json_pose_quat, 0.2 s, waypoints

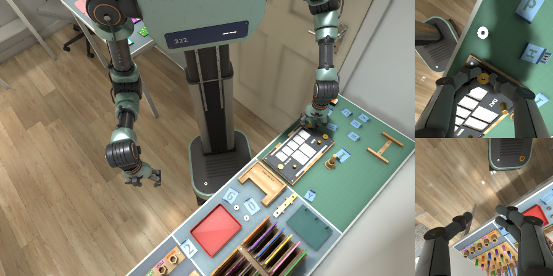R 381 -279 203, 0 0 -100, 0 100 0, 41, tips 0 -30 145, 12 28 147, -12 28 147. L 159 404 42, 0 0 -100, 43 90 0, 12, tips 0 16 145, 12 -12 146, -12 -13 146. Base. Camera 738 -23 1069, -50 -2 -87, 12 99 -10
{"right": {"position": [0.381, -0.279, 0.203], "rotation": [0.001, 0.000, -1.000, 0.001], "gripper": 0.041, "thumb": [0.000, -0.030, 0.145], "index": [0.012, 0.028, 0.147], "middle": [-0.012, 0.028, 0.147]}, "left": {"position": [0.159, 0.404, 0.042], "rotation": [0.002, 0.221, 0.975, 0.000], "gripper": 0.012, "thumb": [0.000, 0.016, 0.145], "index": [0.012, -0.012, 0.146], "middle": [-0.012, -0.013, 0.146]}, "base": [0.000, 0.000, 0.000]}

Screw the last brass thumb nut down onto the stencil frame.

{"right": {"position": [0.381, -0.280, 0.202], "thumb": [0.000, -0.029, 0.146], "index": [0.012, 0.029, 0.147], "middle": [-0.012, 0.029, 0.147]}, "left": {"position": [0.159, 0.403, 0.042], "rotation": [0.001, 0.323, 0.946, -0.001], "gripper": 0.000, "thumb": [0.000, -0.006, 0.134], "index": [0.012, 0.002, 0.139], "middle": [-0.012, 0.005, 0.139]}}
